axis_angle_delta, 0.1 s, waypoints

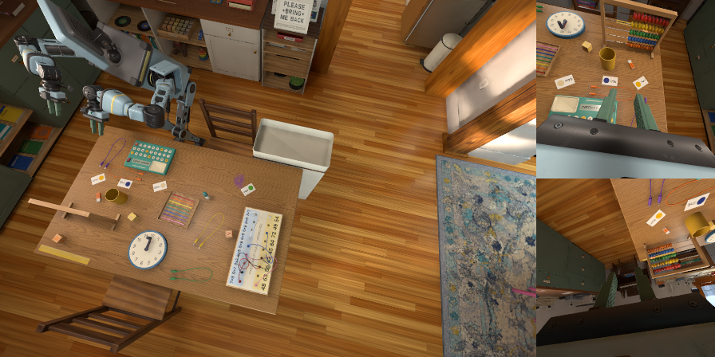R 557 -136 335, 70 9 -71, -13 99 0, 32. L 542 146 331, 70 10 -71, 15 -99 0, 32. Base. Camera 710 1239 1417, -32 -13 -94, -47 88 4

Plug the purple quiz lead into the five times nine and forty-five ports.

right position: 4.0 2.2 -2.4; rotation: -0.15 -0.37 -0.92 0.2
left position: 4.0 0.4 -0.7; rotation: -0.32 -0.85 -0.42 0.3
base: -0.1 0.1 0.0
